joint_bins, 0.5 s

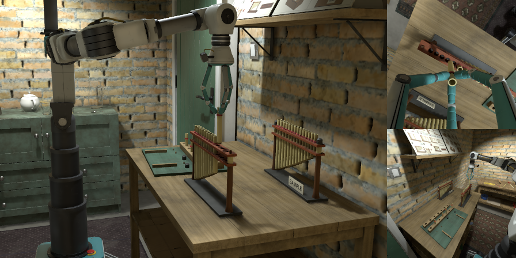R joints 105 77 -92 92 93 -102 -78, 503 -581 1118, 0 0 -100, -6 100 0, 10, tips 0 -10 199, 10 6 199, -11 6 199. Torso joints 415. Base. Camera 66 -1854 1333, 26 94 -20, 96 -26 1

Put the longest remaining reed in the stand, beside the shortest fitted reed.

124 129 128 125 134 131 126 0 128 127 129 128 127 128 129 127 128 128 128 128 128
